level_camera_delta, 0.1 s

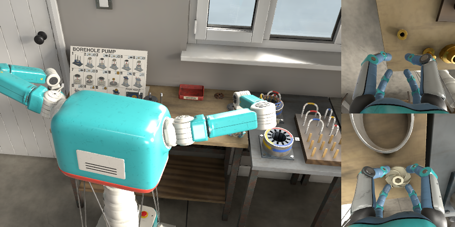R 348 1234 1324, 0 100 1, 49 1 -87, 51, tips 0 -31 123, 32 0 123, 0 32 123, -33 0 123. L -549 1187 1405, 0 100 -1, 80 0 60, 42, tips 0 28 123, 27 0 123, 0 -28 123, -27 0 123. Camera 1247, 1 65 76, 100 -2 0

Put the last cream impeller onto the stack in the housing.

R499499500500500500482t500523490i468500485m500467484r531500486 L500500500500500500501t500500499i500500500m500500500r500500500
